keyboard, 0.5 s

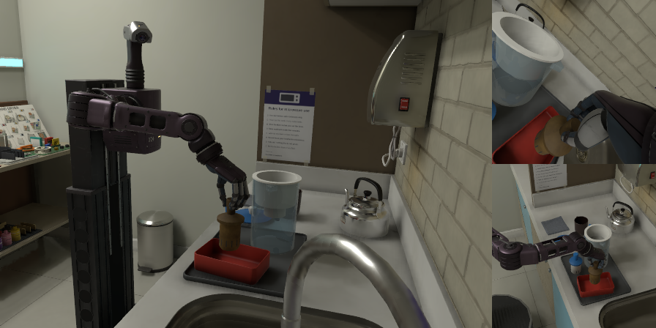R -21 303 860, 0 100 0, 97 0 -25, 17, tips 13 24 105, 18 53 106, 3 54 105, -10 46 103, -23 48 92. Camera 1360, 1 23 97, 100 -4 0

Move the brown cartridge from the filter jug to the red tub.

> a1 f32 x15
